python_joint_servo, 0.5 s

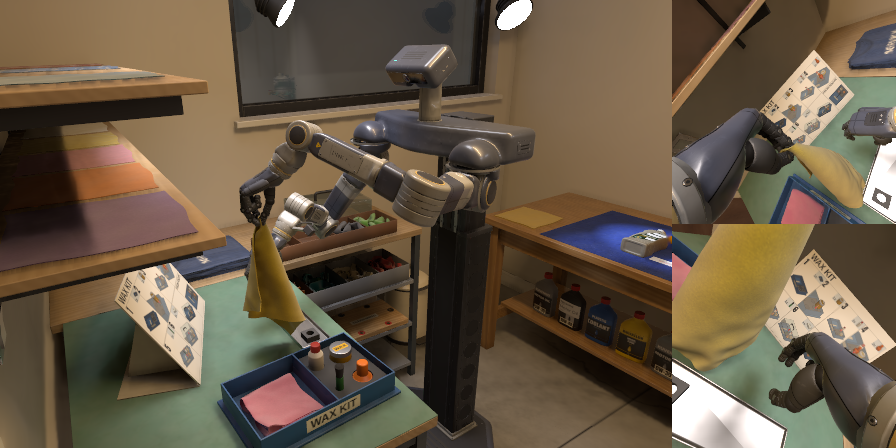R joints 51 38 -76 113 16 -81 35, 497 -152 947, 10 1 -99, 99 6 10, 44, tips 15 17 124, 23 77 125, 7 76 125, -10 40 66, -21 39 59. L joints 20 103 -72 80 82 -73 27, 552 -23 1189, 4 -3 -100, -80 59 -5, 0, tips 15 -39 125, 24 -49 125, 6 -49 125, -10 -43 56, -22 -42 51. Torso joints 616. Base. Camera 955 988 1576, -49 -80 -35, -85 53 -3
right.servo_j([0.898, 0.665, -1.332, 1.972, 0.279, -1.421, 0.616])
right.gripper.move(0.044)
right.move_thumb(0.015, 0.017, 0.124)
right.move_index(0.023, 0.077, 0.125)
right.move_middle(0.007, 0.076, 0.125)
right.move_ring(-0.010, 0.040, 0.066)
right.move_little(-0.021, 0.039, 0.059)
left.servo_j([0.348, 1.790, -1.261, 1.398, 1.431, -1.276, 0.470])
left.gripper.move(0.000)
left.move_thumb(0.015, -0.039, 0.125)
left.move_index(0.024, -0.049, 0.125)
left.move_middle(0.006, -0.049, 0.125)
left.move_ring(-0.010, -0.043, 0.056)
left.move_little(-0.022, -0.042, 0.051)
torso.move(0.616)
base.move(0.000, 0.000, 0.000)

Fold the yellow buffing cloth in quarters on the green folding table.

right.gripper.move(0.045)
right.move_index(0.024, 0.077, 0.126)
left.move_thumb(0.017, -0.056, 0.118)
left.move_index(0.021, -0.040, 0.121)
left.move_middle(0.006, -0.042, 0.121)
left.move_little(-0.021, -0.042, 0.051)
